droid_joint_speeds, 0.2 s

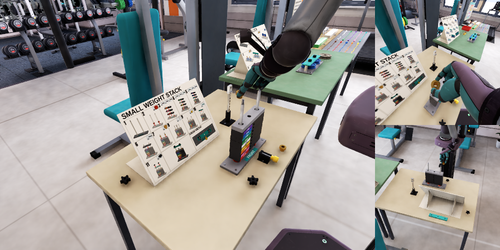R joints -10 26 36 130 92 -58 6, 434 151 335, 45 22 -86, 46 -89 1, 11, tips 15 29 124, 15 66 125, 7 45 63, -10 43 56, -22 41 51. Torso joints 833. Base. Camera 46 680 640, 66 -51 -56, -64 -77 -5

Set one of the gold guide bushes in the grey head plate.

[0.09, -0.02, -0.08, 0.05, -0.04, 0.06, 0.04, 1.00, 0.000, 0.000, 0.000, 0.000, 0.000, 0.000, 0.000, 0.000, 0.000, 0.000, 0.000, 0.000, 0.000, 0.000, 0.000, 0.000, 0.000, 0.000, 0.00]
